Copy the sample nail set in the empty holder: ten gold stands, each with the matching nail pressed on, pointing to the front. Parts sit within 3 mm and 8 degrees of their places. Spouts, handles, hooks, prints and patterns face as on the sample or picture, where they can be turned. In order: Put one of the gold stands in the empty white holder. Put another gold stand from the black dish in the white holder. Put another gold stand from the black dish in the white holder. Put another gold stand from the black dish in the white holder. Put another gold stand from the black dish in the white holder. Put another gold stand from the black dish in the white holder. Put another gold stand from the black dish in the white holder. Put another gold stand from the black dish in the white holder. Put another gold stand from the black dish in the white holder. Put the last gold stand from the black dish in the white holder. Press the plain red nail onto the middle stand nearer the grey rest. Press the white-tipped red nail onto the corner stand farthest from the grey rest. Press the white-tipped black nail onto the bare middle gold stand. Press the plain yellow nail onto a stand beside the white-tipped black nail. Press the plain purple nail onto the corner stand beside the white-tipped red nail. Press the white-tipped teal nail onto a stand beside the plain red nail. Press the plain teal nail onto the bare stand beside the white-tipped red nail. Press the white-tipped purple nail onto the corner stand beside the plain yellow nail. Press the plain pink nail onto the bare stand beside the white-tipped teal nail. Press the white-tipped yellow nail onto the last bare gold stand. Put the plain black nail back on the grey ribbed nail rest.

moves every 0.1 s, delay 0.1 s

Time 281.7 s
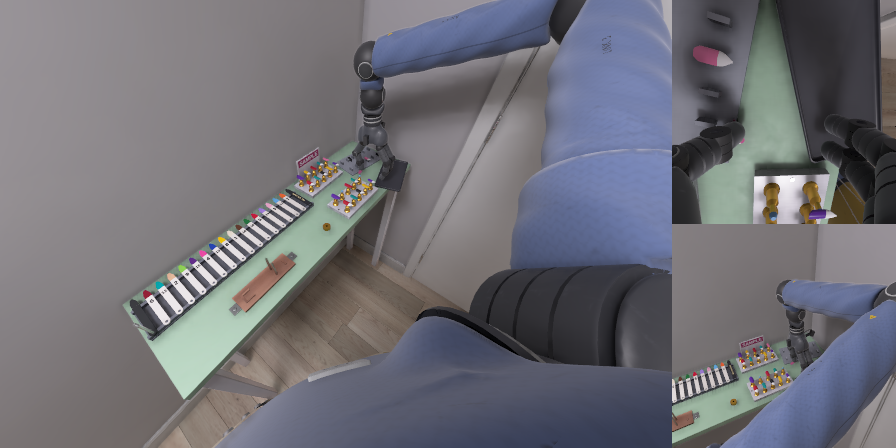C550 R541630433511599492574486434080t500448676i515551678m485551678e615507382

R496499492499512500500t500500501
R498500494500507500500
R500501496500503500500
R501502497
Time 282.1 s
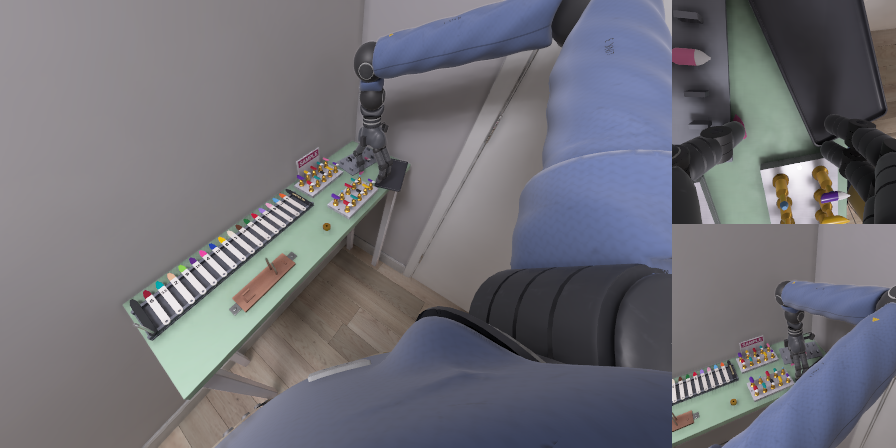C550 R540631431509599490565486425080t500448677i515551678m485551678e617508382

R501500498
R501499498
R500497499
R499495500
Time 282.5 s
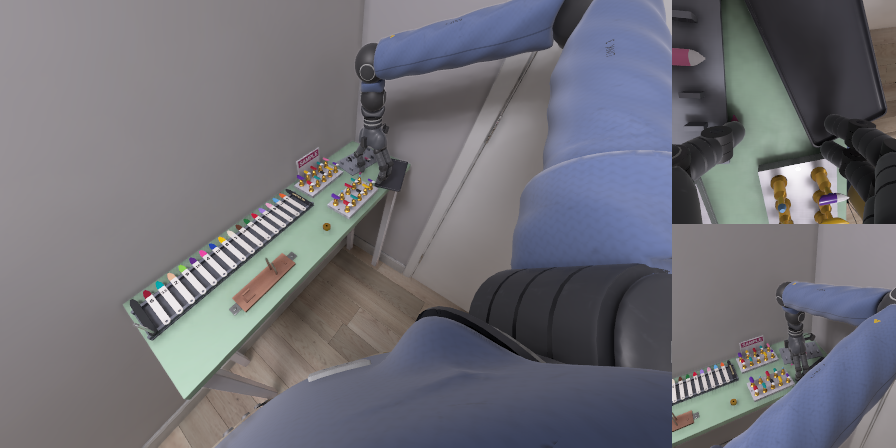C550 R540631431509599490565486425080t500448677i515551678m485551678e617509381

R497490500
R496486501
R495484502
R495485502
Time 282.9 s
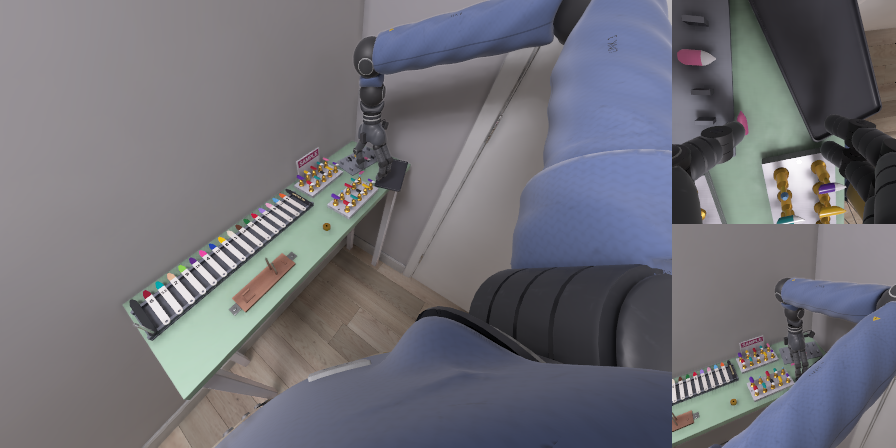C550 R539625432509599490565486425080t500448677i515551678m485551678e616506381

R497490501
hold
hold
hold
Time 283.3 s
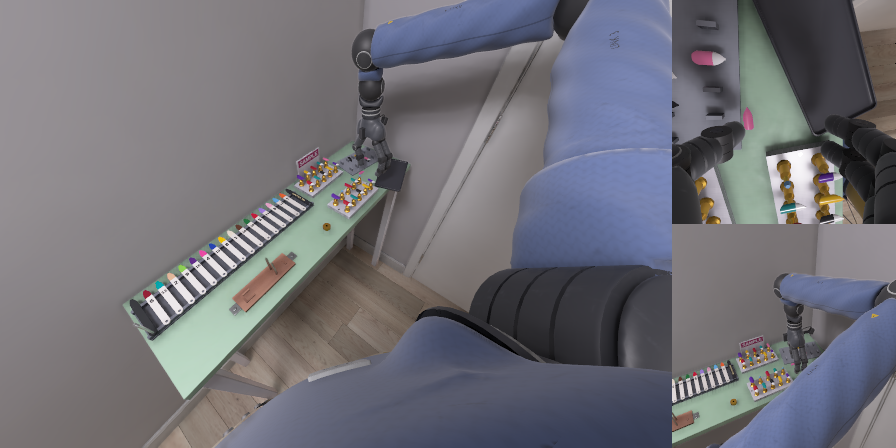C550 R538624432509599490565486425080t500448677i515551678m485551678e615506381

hold
R498497499i500499500m500499500
R495493502502500502500t500508493i500491493m500491493
R491491506503500503500t500512488i500488488m500488488
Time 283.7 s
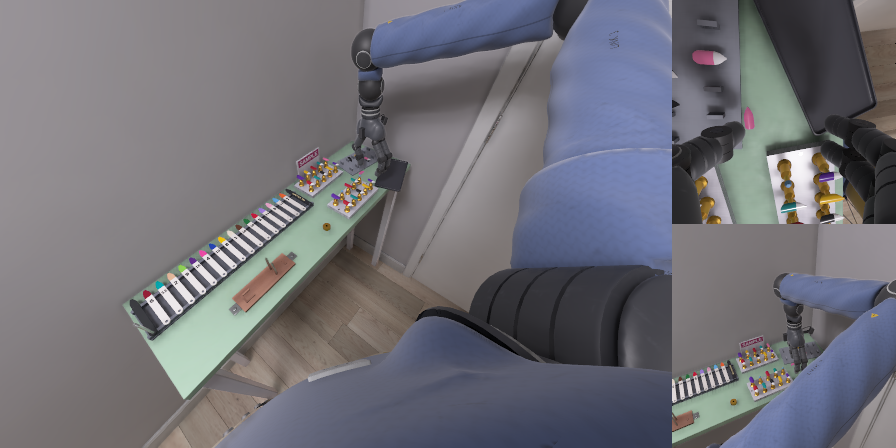C550 R538623433508599491565487425076t500450676i515548677m485548677e616505381

R484499511505500505500t500512486i500487484m500487484e500503501
R478511516507499507500t500511490i500497497m500497497e500509503
R480520515508499508500t500507499i500497501m500497501
R486524510508500507500t500498501i500497496m500497496
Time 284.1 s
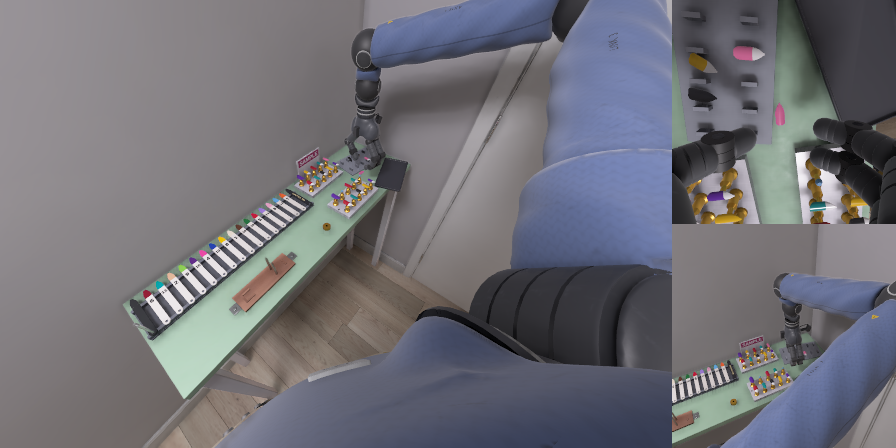C550 R529627440500600499567500425050t500465663i515538667m485538667e616508382

R494521504507500506500t500497500i500497493m500496493
R498514500505500505500t500498496i500498493
R499507498t500501495m500500498
Rt500503497i500501500m500501500
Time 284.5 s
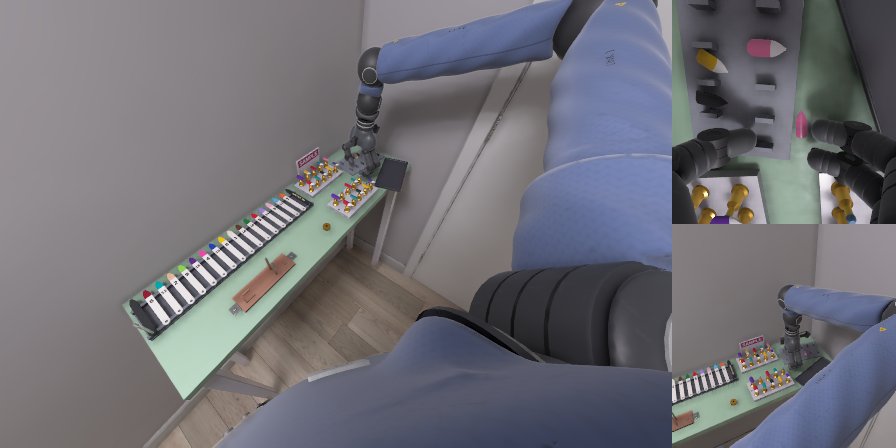C550 R527634441493600506566509426048t500463660i515534660m485534661e621514381

Rt500504501i500496499m500496498
Rt500499501i500499500m500500499
Rt500500499i500498499m500499499
Ri500502500m500502500
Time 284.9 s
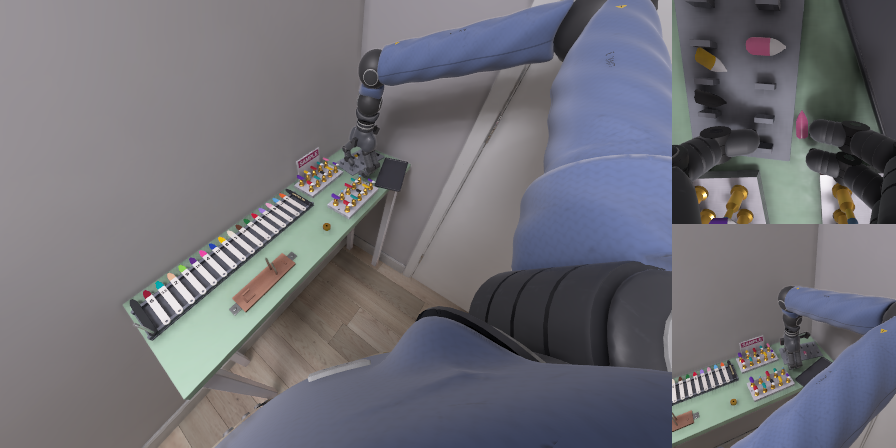C550 R527635441493600506566509426045t500465660i515532660m485533660e621514381

hold
hold
R499501499
R499505499
R500505499
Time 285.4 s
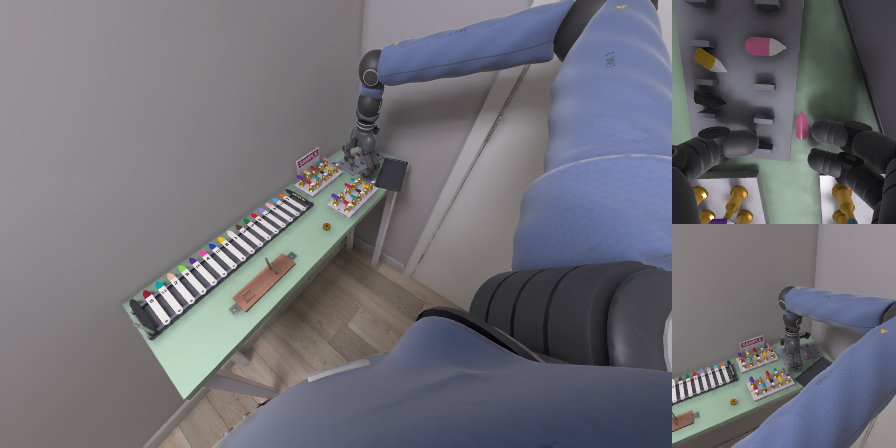C550 R527635441493600506566509426046t500465659i515534660m485534660e621514381

R500502498
hold
R499499499
hold
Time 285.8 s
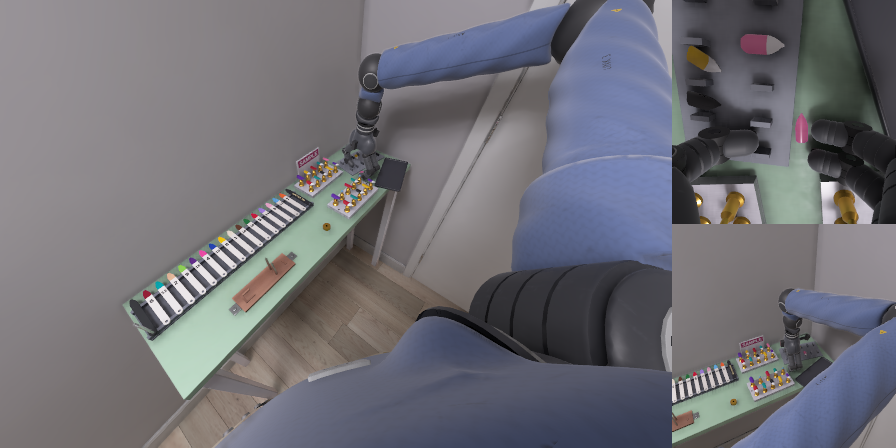C550 R527637441493600506566509426046t500465659i515534660m485534660e621515381

hold
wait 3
R500499498
R500500498e503509501
Re504513501
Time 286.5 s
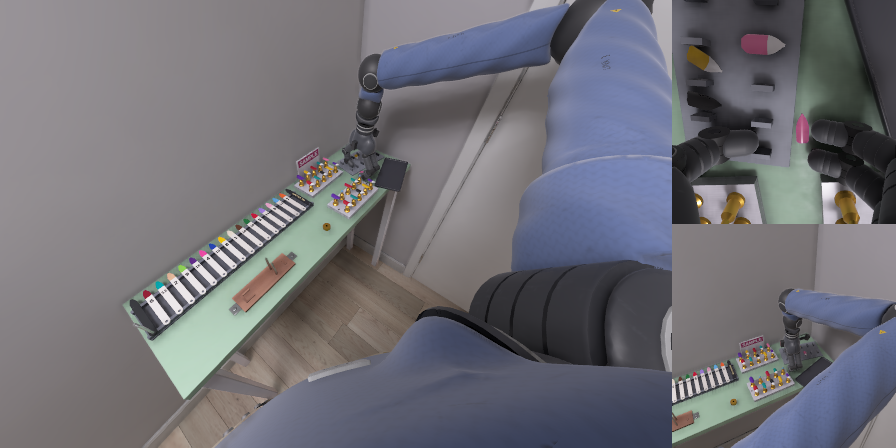C550 R527637441493600506566509426046t500465659i515534660m485534660e621516381

R500500499i500500501
R500498499
Rm500500501
hold
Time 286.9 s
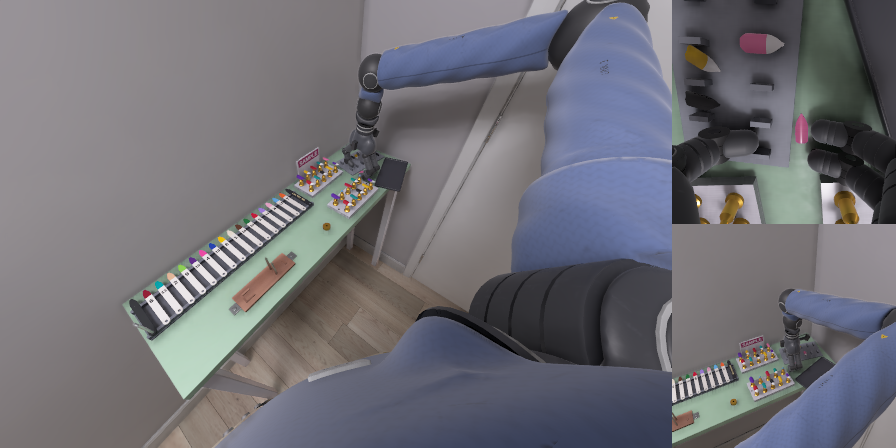C550 R527637441493600506566509426046t500465659i515534660m485534659e622517382

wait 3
R497499499501500501500
R495499500
R495499500
R495499500
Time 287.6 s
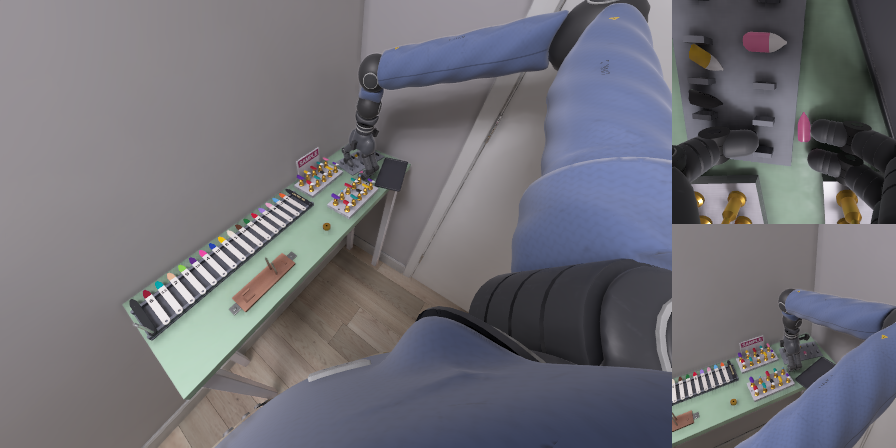C550 R526637442492599507566510426046t500465659i515533660m485534660e621518382

hold
R497499500
R498498500
R498497500
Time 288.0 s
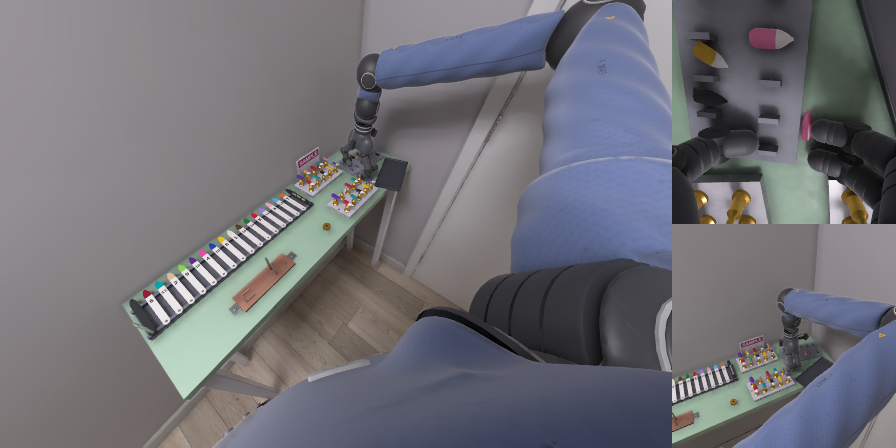C550 R525637442492599507566510426046t500465659i515533660m485534660e620518382

R498496499
R498495499
R499495500
R499496500
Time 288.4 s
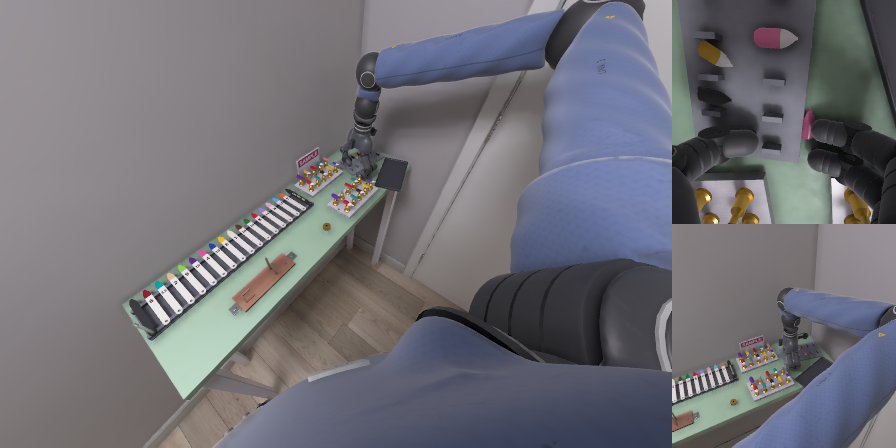C550 R525636442492599507566510426046t500465659i515534660m485534660e620517382

hold
R499498499
R499498499
hold
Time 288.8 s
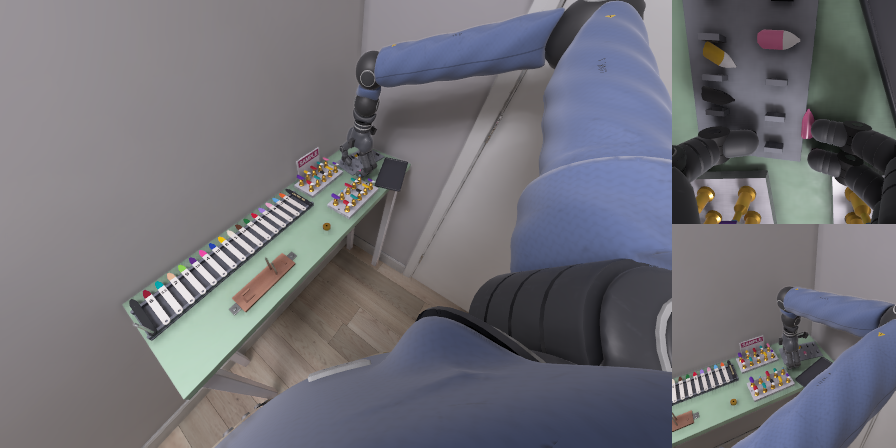C550 R525636442492599507566510426046t500465659i515534660m485534660e620517382

hold
R500499498
R500500498499501500500
R501500497
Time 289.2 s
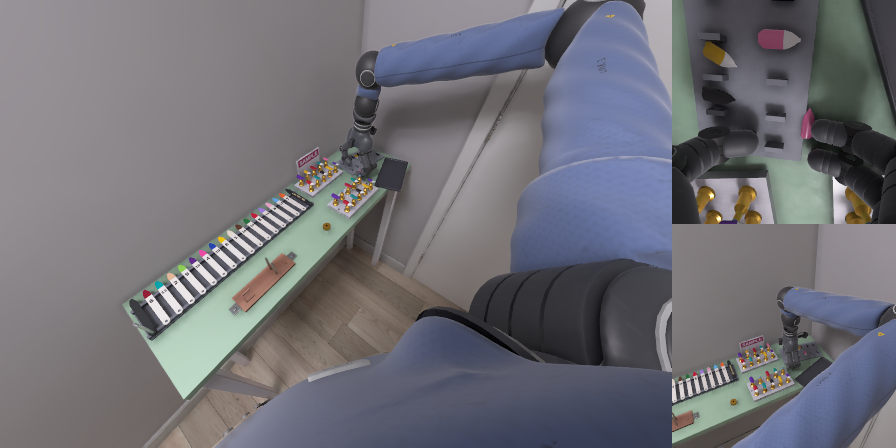C550 R525636442492599506566510425046t500465659i515534660m485534660e620517382

hold
R501499498
R501499497
Re500499500
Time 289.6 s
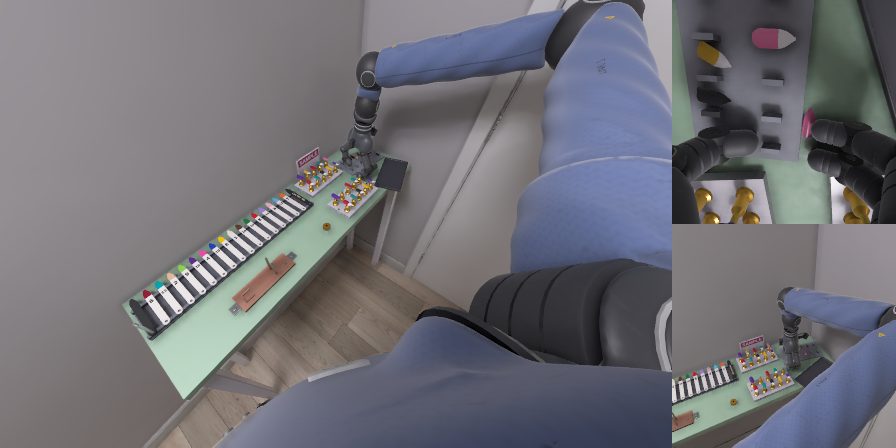C550 R525636442492600506565510425046t500465659i515534660m485534660e621518382

hold
hold
R500499498
hold
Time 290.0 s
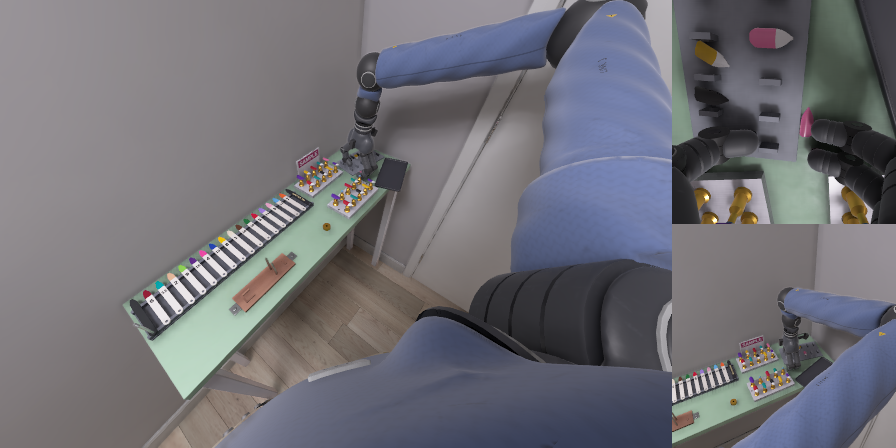C550 R525636441492600506565510425046t500465659i515534660m485534660e621517382

hold
hold
hold
R500500499
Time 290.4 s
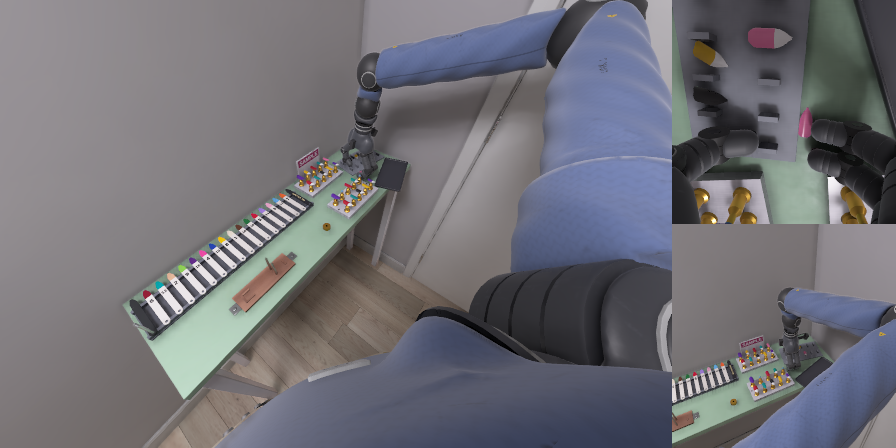C550 R525636441492600506565510425046t500465659i515534660m485534660e621517382

hold
R499500499
R498499499
R498498499
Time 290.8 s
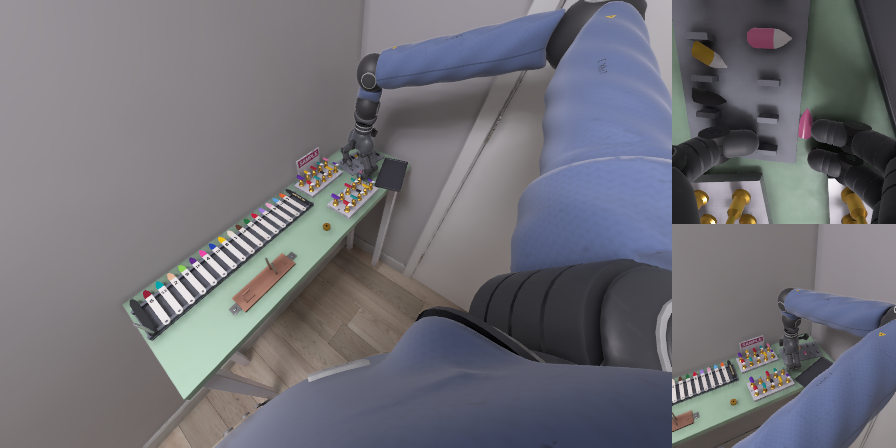C550 R525637441492600506565510425046t500465659i515533660m485534660e620517382

hold
R500497499
R500496499
R499496499
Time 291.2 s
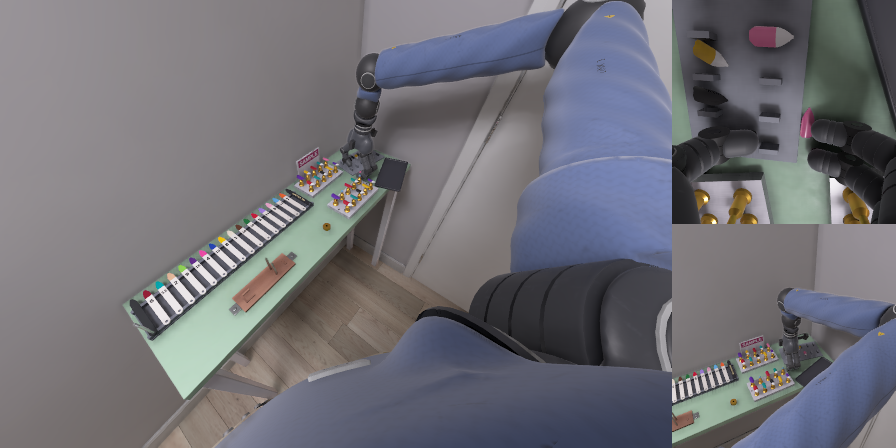C550 R525636442492600506565510425046t500465659i515534660m485534660e620517382

R499496499
hold
hold
hold
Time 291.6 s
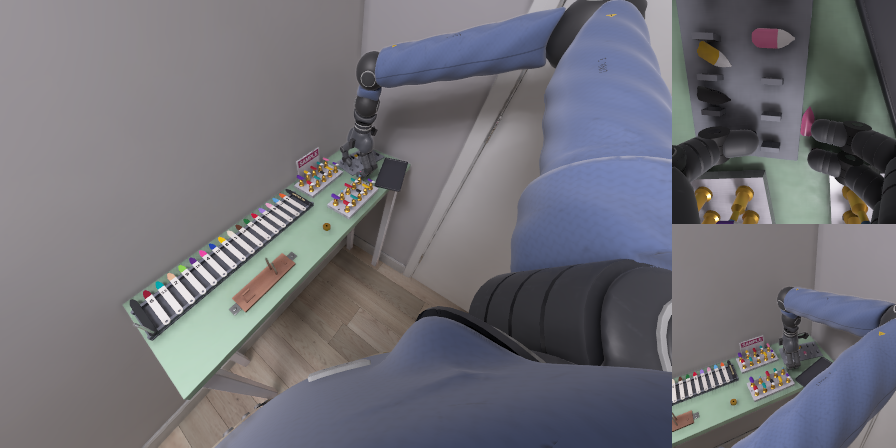C550 R525636442492600506565510425046t500465659i515534660m485534660e620517382

hold
hold
R500499498
R501500497
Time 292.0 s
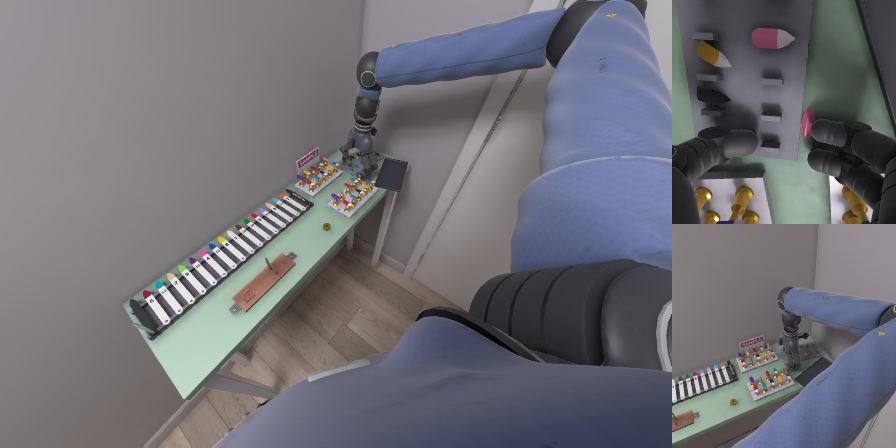C550 R525636442492600506565510425046t500465659i515534660m485534660e620517382

R501501497
R500501498
R499500500
R498499501
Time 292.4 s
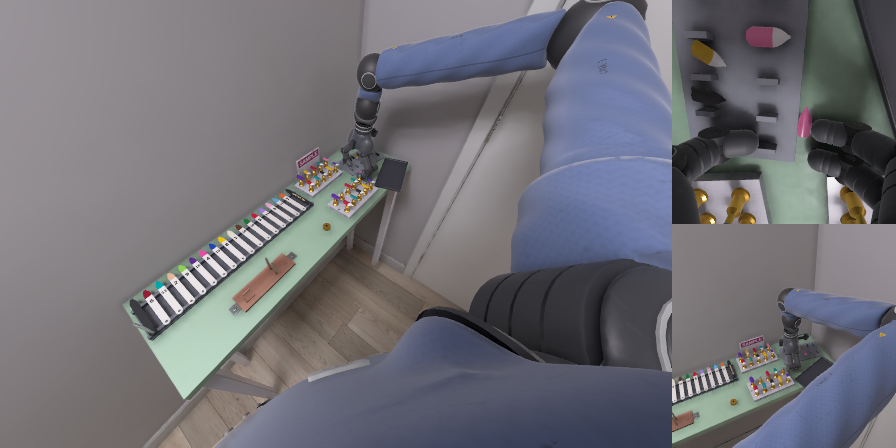C550 R525637441492600506565510425046t500465659i515534660m485534660e620517382

R498498500
R499497499
hold
R500497499
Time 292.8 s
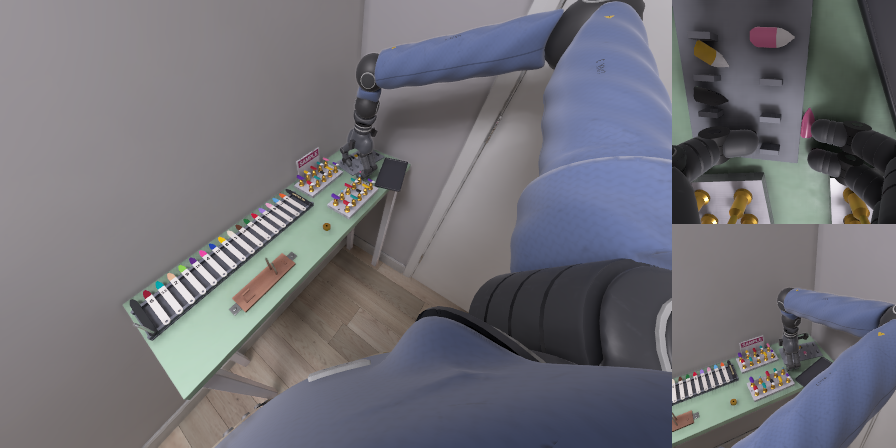C550 R525637442492600506565510425046t500465659i515534660m485534660e620517382

R499497499
R499496500
R499496500
hold
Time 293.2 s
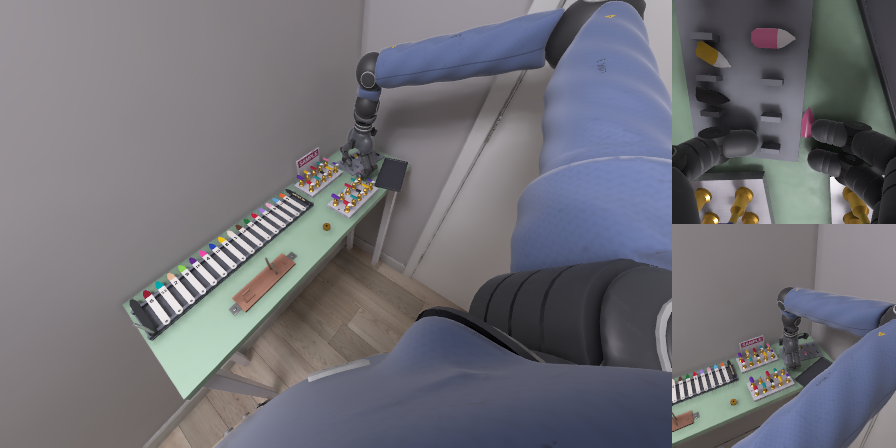C550 R525636442492600506565510425046t500465659i515534661m485534660e620517382

R499498499i500499499
R499498499
hold
hold
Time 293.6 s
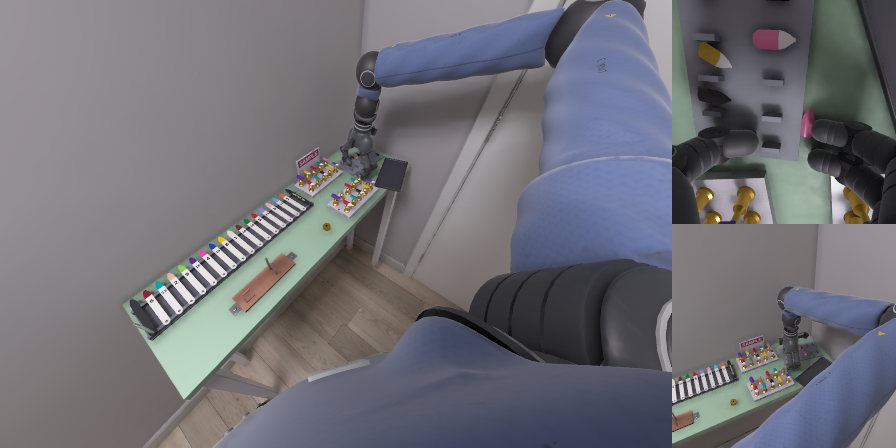C550 R525636442492600506565510425046t500465659i515534660m485534660e620517382

hold
hold
R499499499499500499500
R499499499497500497500
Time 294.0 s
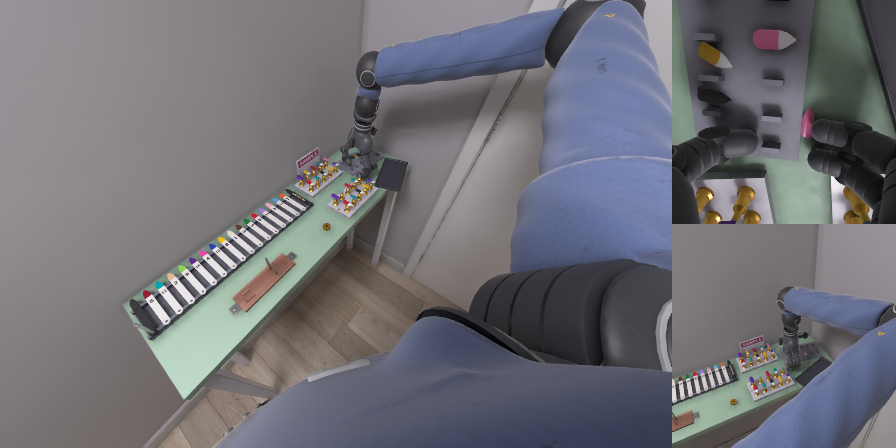C550 R525636442492600506565510425046t500465659i515534660m485534660e619517383

R498499499497500497500
R498499500497500497500
hold
hold
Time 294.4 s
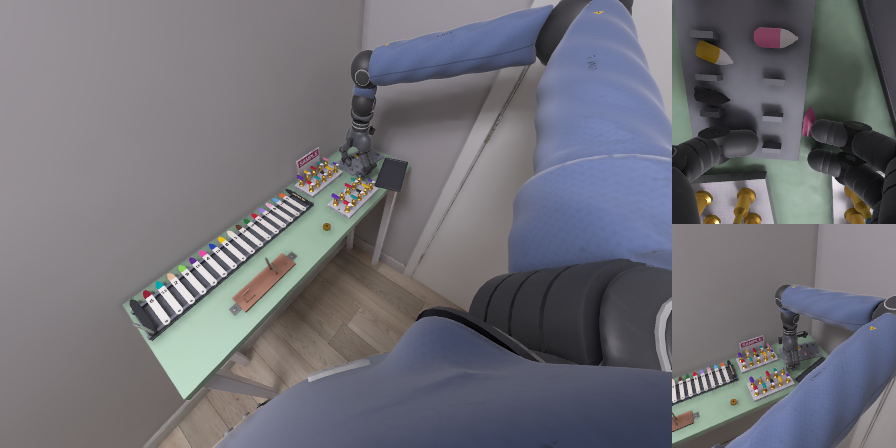C550 R524636442496600501566503425046t500465658i515533660m485534660e614516385

hold
hold
hold
hold
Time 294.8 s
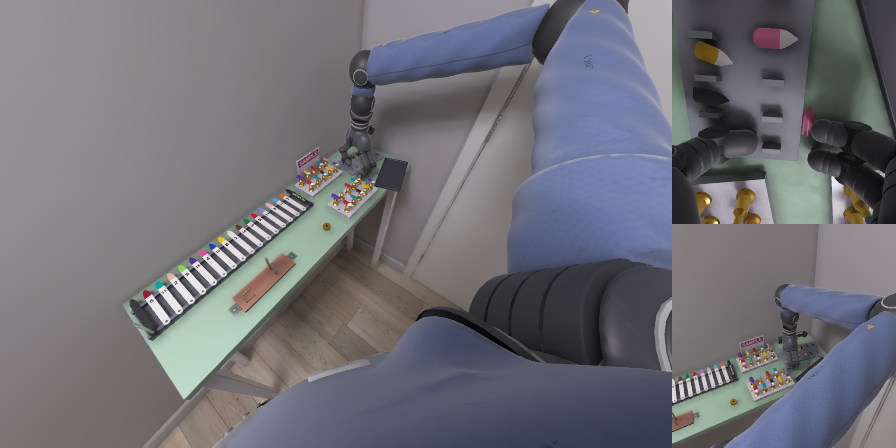C550 R525636442497600501566503425046t500465658i515533660m485534660e614516385

hold
R500499499
hold
hold
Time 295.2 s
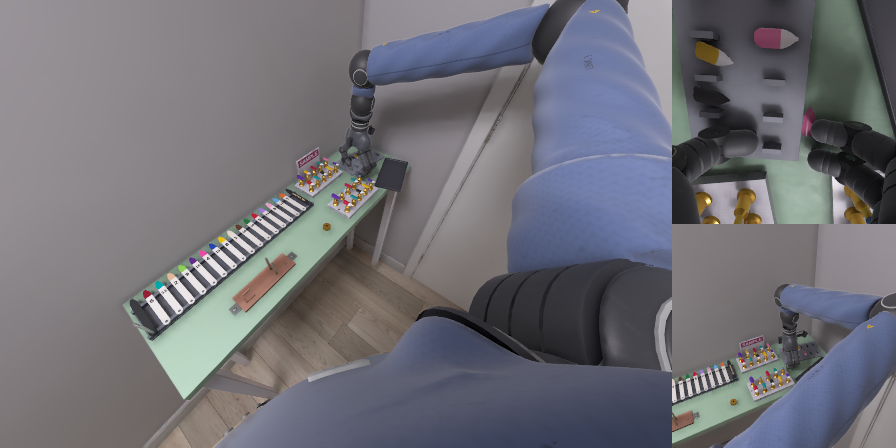C550 R525636442497600501566503425046t500465658i515533660m485534660e614516385

hold
R499498499
hold
hold
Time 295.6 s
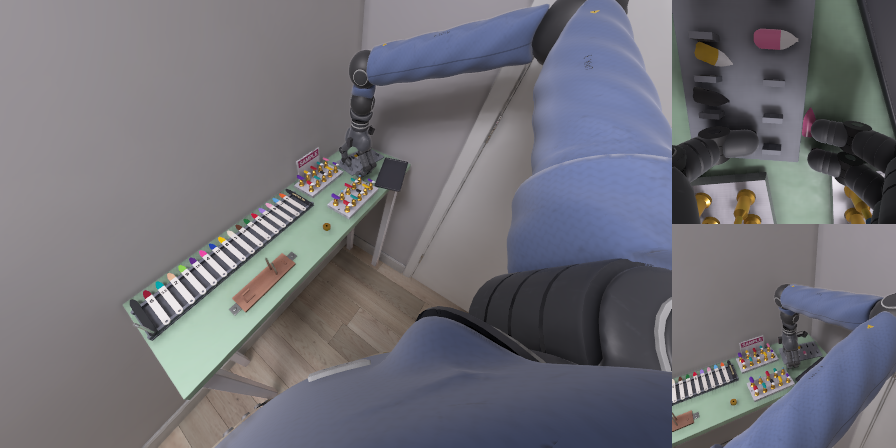C550 R525636442497600501566503425046t500465658i515533660m485534660e614516385

hold
hold
hold
hold
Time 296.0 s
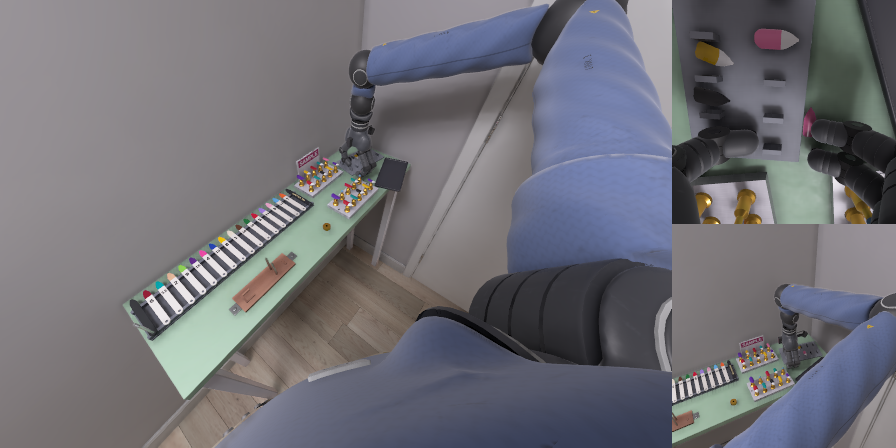C550 R525636442497600501566503425046t500465658i515533660m485534660e614516385

hold
hold
hold
hold
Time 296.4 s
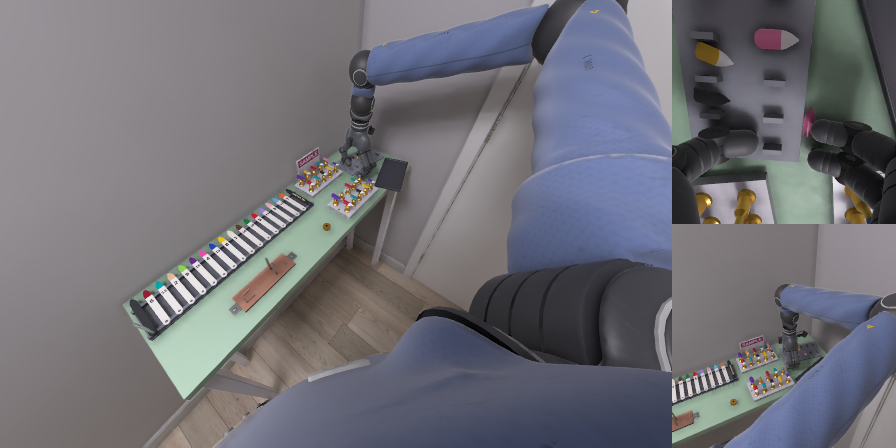C550 R525636442497600501566503425046t500465658i515533660m485534660e614516385

hold
hold
hold
hold
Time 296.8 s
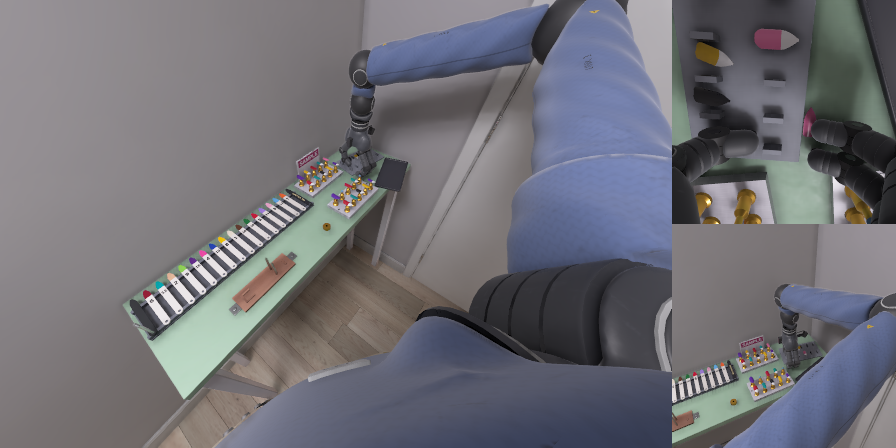C550 R525636442497600501566503425046t500465658i515533660m485534660e614516385

hold
hold
hold
hold
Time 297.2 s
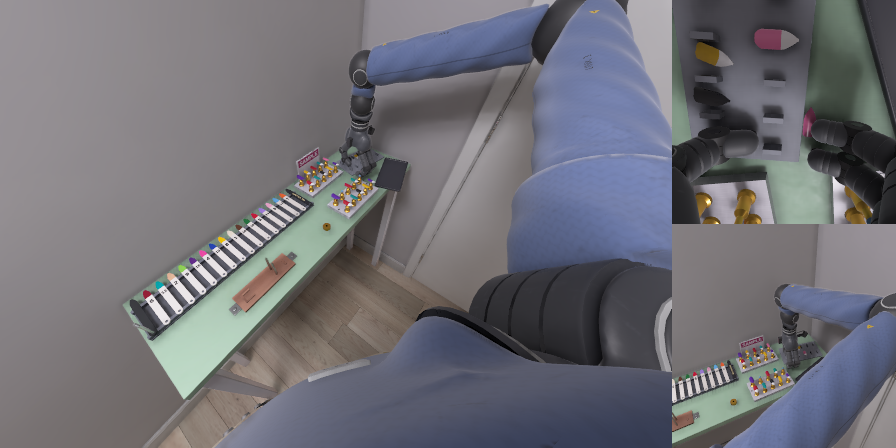C550 R525636442497600501566503425046t500465658i515533660m485534660e614516385

hold
hold
hold
hold
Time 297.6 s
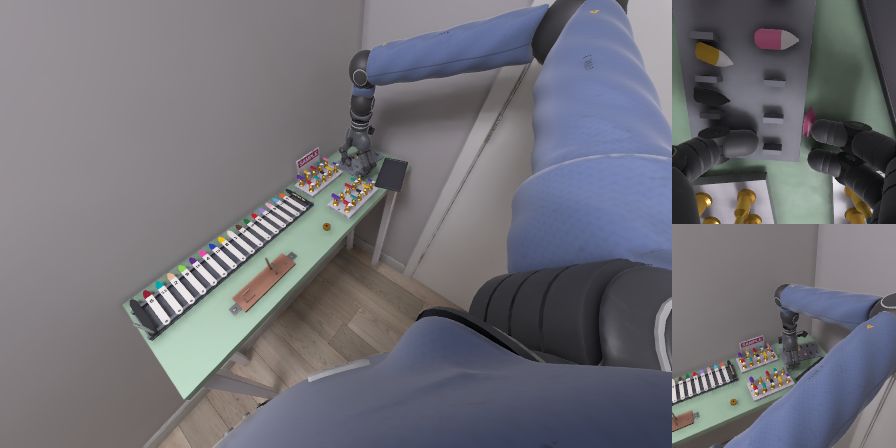C550 R525636442497600501566503425046t500465658i515533660m485534660e614516385

hold
hold
hold
hold
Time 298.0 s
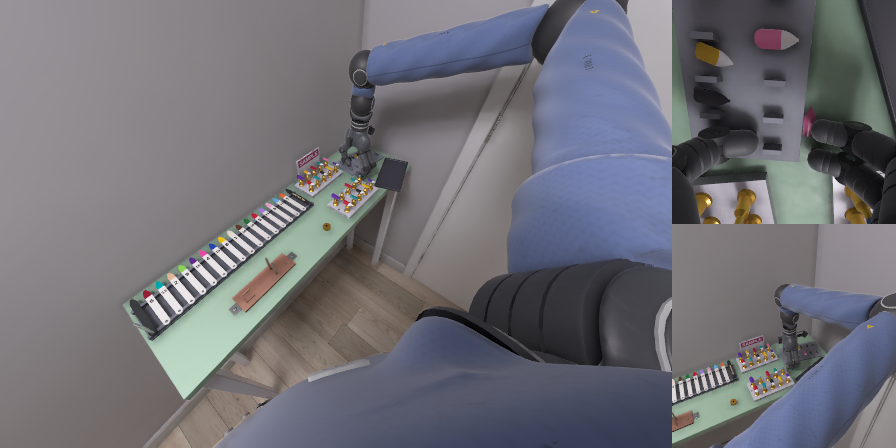C550 R525636442497600501566503425046t500465658i515533660m485534660e614516385

hold
hold
hold
hold
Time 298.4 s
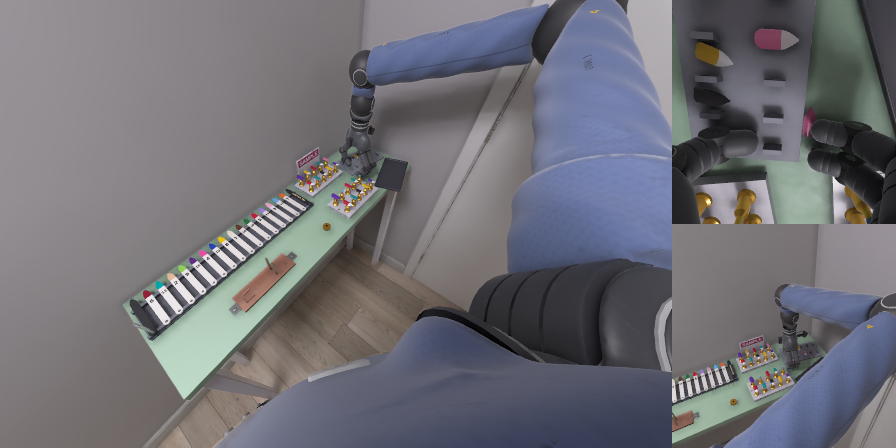C550 R525636442497600501566503425046t500465658i515533660m485534660e614516385

hold
hold
hold
hold
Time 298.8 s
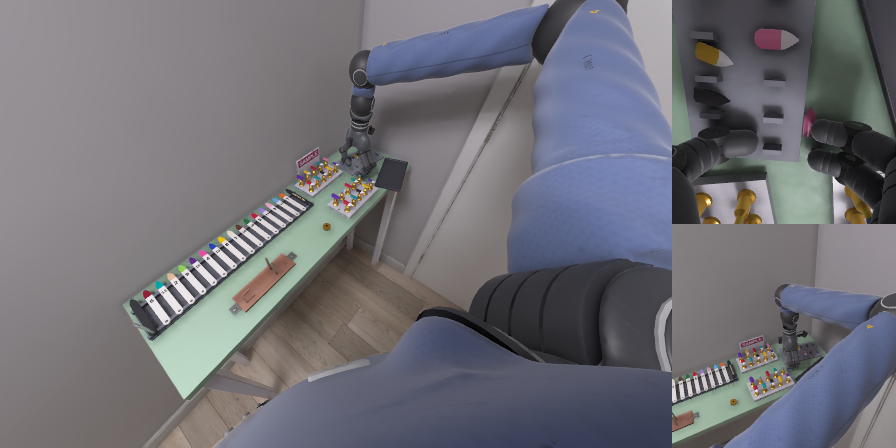C550 R525636442497600501566503425046t500465658i515533660m485534660e614516385

R499495497502495502500
R498492495504490504500
R498493491504486503500
R497496488502484502500e510499495
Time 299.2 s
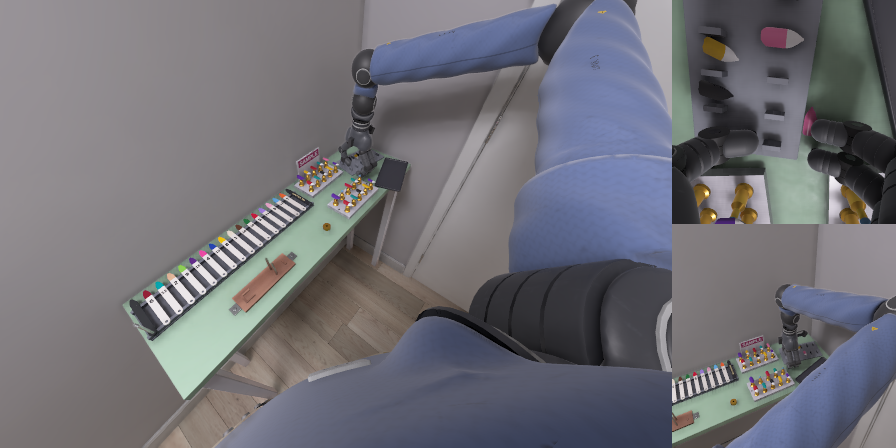C550 R524635441493600504573508432046t500465658i515533660m485534660e619516382

R499501489501485501500e506500497
R501503492500488501500e505502498
R501505495500493500500
R500504497
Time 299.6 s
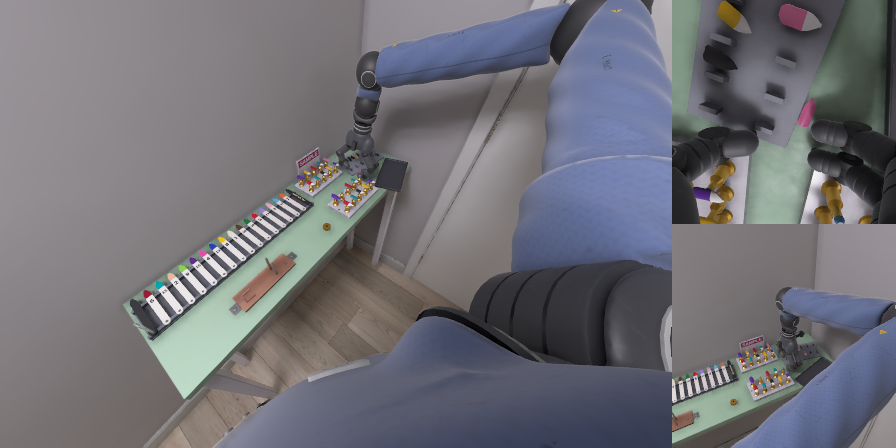C550 R524636438491599504585510449046t500465658i515533660m485534660e621515381

R500502498
hold
hold
hold
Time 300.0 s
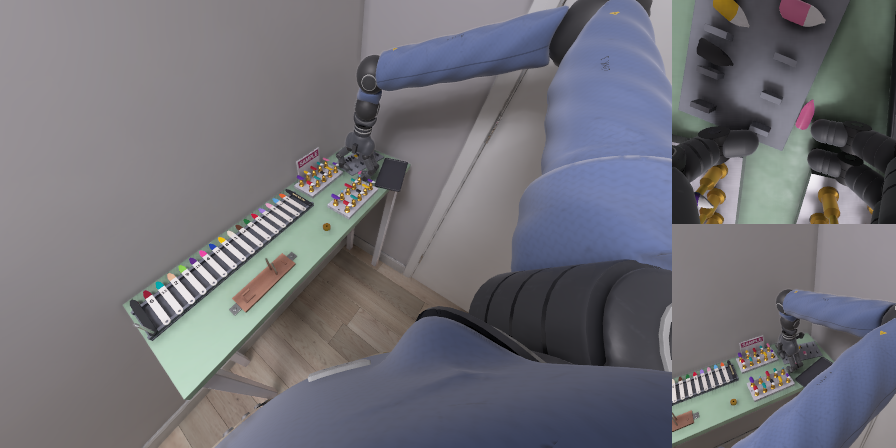C550 R524637437491600504585510449046t500465658i515533660m485534660e621516382

R499498499
hold
R498498499
R498499500
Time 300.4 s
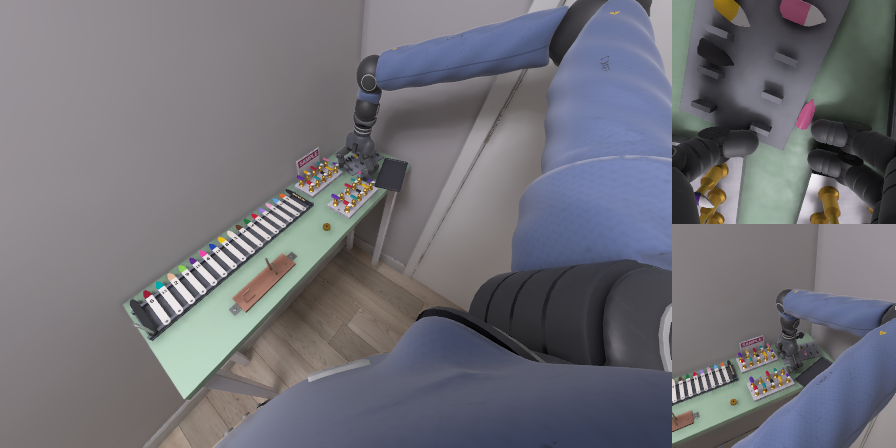C550 R524637437491600504585510449046t500465658i515533660m485534660e621516382

R498499501
R498498501
hold
R499497499
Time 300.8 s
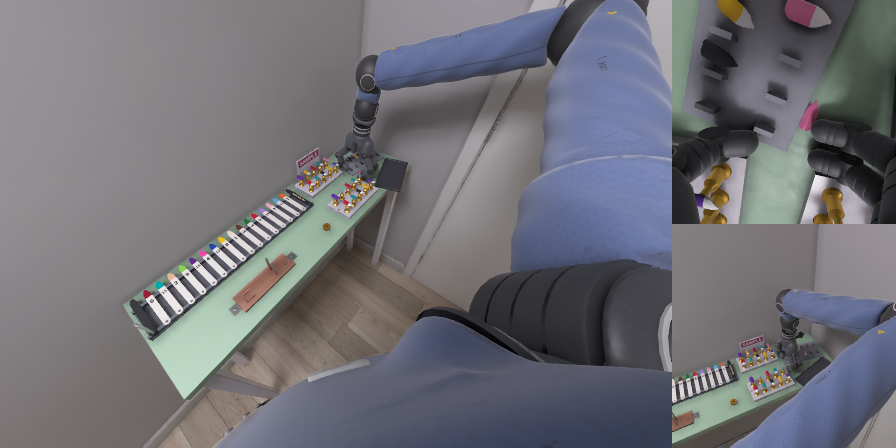C550 R523637438491600504585510449046t500465658i515533660m485534660e620516382

R499496499
R499496499
R499496499
hold
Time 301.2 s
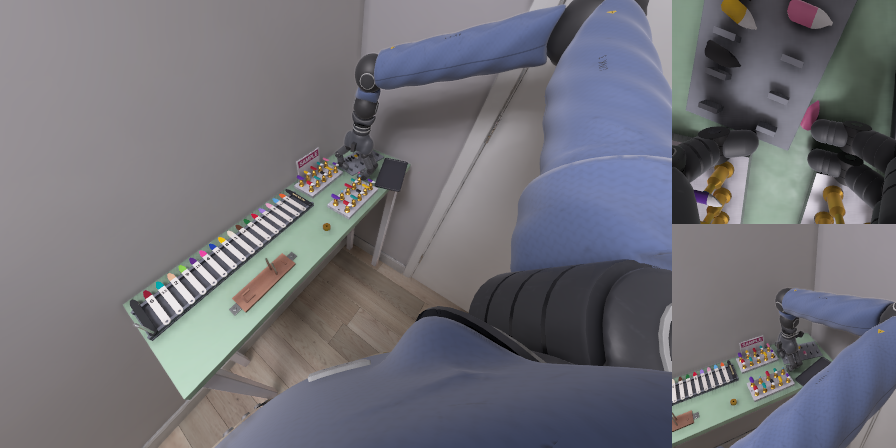C550 R523636438491600504585510449046t500465658i515533660m485534660e620515382

R499497500
R499496500
hold
hold
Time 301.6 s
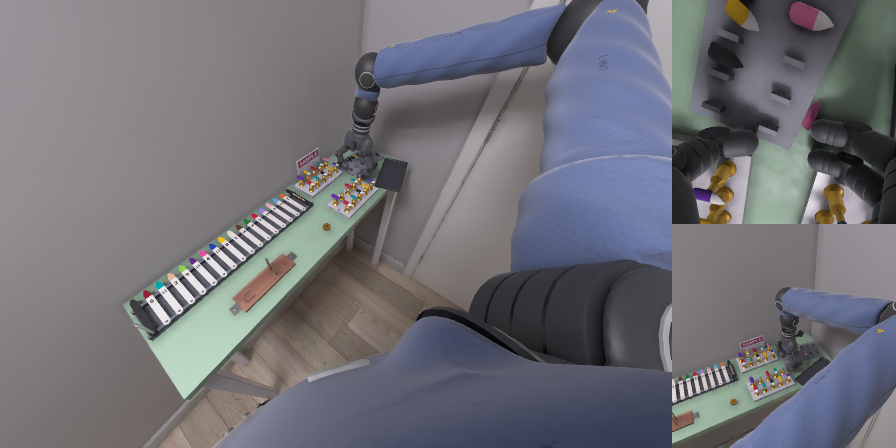C550 R523636439491600504585510449046t500465658i515533660m485534660e620515382

hold
hold
hold
R499498500
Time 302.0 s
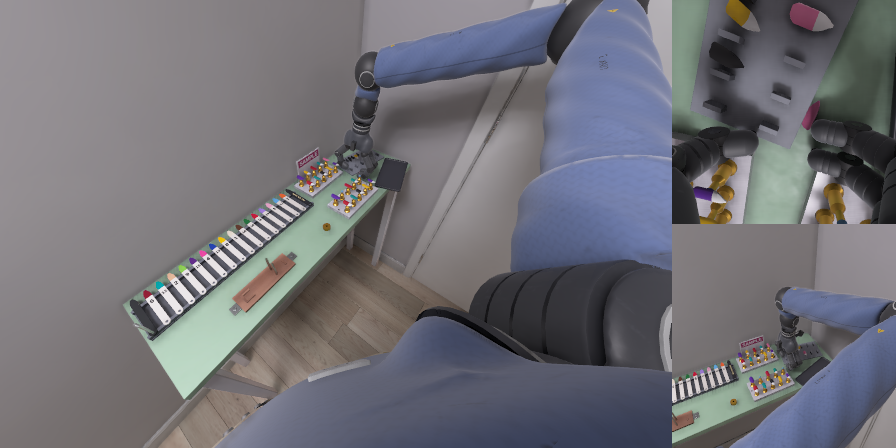C550 R523636439491600504585510449046t500465658i515533660m485534660e620515382

R498498500
R498498501
R498497501
R497497501
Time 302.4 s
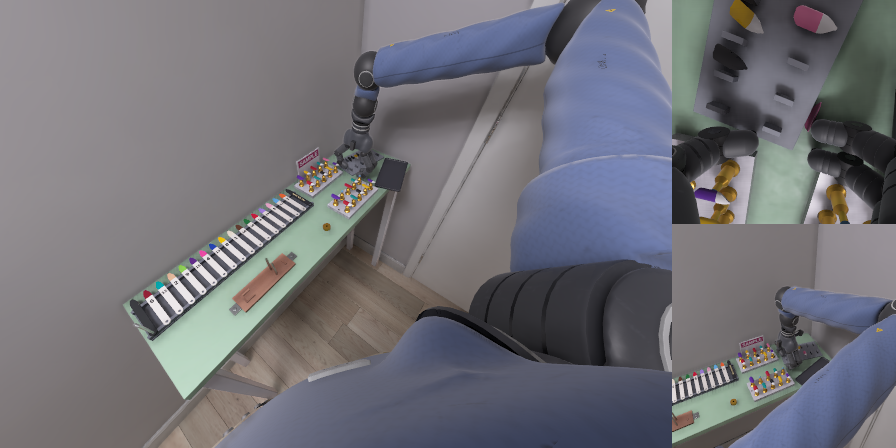C550 R522635439491600504585510449046t500465658i515533660m485534660e619515382

R497498501
R497498501
R498498501
R498498500
